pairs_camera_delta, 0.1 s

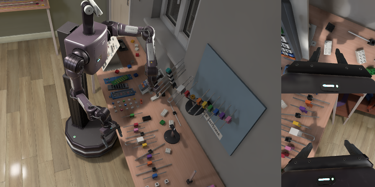R -174 306 1533, 26 86 43, -70 48 -53, 110. L 119 -3 1903, 16 55 82, 58 62 -53, 50. Base. Camera 1448, 9 -68 -73

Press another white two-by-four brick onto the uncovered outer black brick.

R: position x=-1 y=+1 z=+0 | L: position x=+4 y=+14 z=+17 rotation rx=-0.4 ry=-0.9 rz=+0.8 | base forward=+0 left=+0 turn_left=+0.0
